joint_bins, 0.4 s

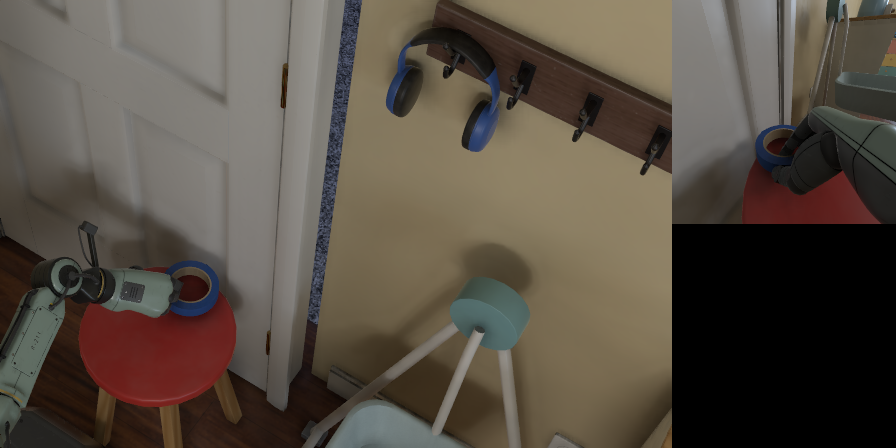R joints -106 -3 99 -44 -68 108, 72 524 488, -11 57 -82, 96 26 5, 2, tips 20 41 148, 21 71 150, 8 53 79, -14 50 71. Torso joints 352. Camera 800 -314 2243, -24 53 -81, 85 52 8

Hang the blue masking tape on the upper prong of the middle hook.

130 120 166 130 104 110 0 128 128 128 128 128 128 128 128 127 128 129 127 128
